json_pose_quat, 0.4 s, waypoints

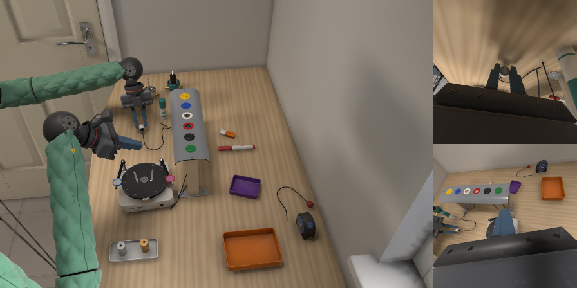R 538 -36 282, 81 -8 -58, -10 -100 -1, 0. L 653 308 35, -10 -44 -89, 98 -22 1, 21. Base. Camera 341 -825 1078, 35 61 -71, 88 -48 1
{"right": {"position": [0.538, -0.036, 0.282], "rotation": [0.020, 0.888, -0.046, 0.456], "gripper": 0.000}, "left": {"position": [0.653, 0.308, 0.035], "rotation": [0.148, 0.760, 0.606, -0.180], "gripper": 0.021}, "base": [0.000, 0.000, 0.000]}

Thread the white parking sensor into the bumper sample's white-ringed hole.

{"left": {"position": [0.657, 0.305, 0.106], "rotation": [0.138, 0.799, 0.571, -0.128], "gripper": 0.000}}
